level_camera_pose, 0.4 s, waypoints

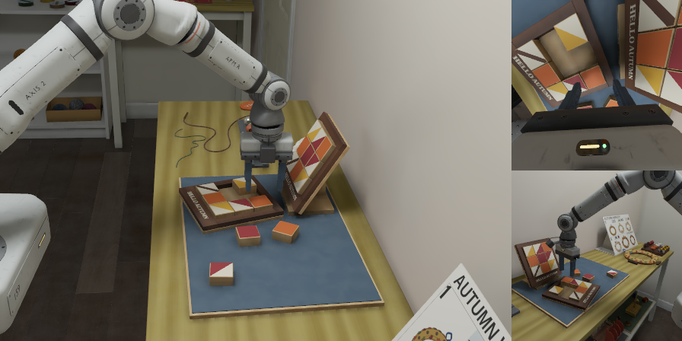R 46 694 1226, 0 100 0, 100 0 8, 60. Base. Camera 780, 2 47 88, 100 -4 0
R511673557500600500600500508060 B500500500

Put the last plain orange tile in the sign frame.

R523678533500600500592500460060
